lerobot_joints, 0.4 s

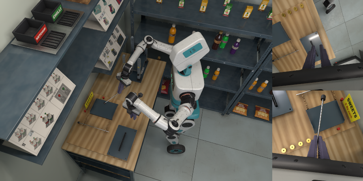R joints 108 14 -105 80 -79 62 21, 572 22 179, 29 26 -92, 69 -72 2, 5. L joints 132 53 -107 87 -65 109 -87, 444 329 325, -3 0 -100, -85 53 2, 16. Torso joints 391. Base. Camera 399 1026 1727, 2 -55 -83, -100 -2 -1
{"right_j1.pos": 108.4, "right_j2.pos": 14.4, "right_j3.pos": -105.2, "right_j4.pos": 80.1, "right_j5.pos": -79.5, "right_j6.pos": 62.1, "right_j7.pos": 21.0, "right_grip.pos": 4, "left_j1.pos": 131.6, "left_j2.pos": 52.5, "left_j3.pos": -107.5, "left_j4.pos": 87.3, "left_j5.pos": -65.0, "left_j6.pos": 108.6, "left_j7.pos": -86.8, "left_grip.pos": 12, "t1.pos": 391.2, "forward.pos": 0.0, "left.pos": 0.0, "turn_left.pos": 0.0}

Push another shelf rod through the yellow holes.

{"right_j1.pos": 108.4, "right_j2.pos": 14.1, "right_j3.pos": -105.2, "right_j4.pos": 79.9, "right_j5.pos": -79.5, "right_j6.pos": 62.2, "right_j7.pos": 21.1, "right_grip.pos": 0, "left_j1.pos": 131.7, "left_j2.pos": 52.8, "left_j3.pos": -107.4, "left_j4.pos": 87.6, "left_j5.pos": -65.1, "left_j6.pos": 108.5, "left_j7.pos": -86.8, "left_grip.pos": 13, "t1.pos": 391.2, "forward.pos": 0.0, "left.pos": 0.0, "turn_left.pos": -10.3}
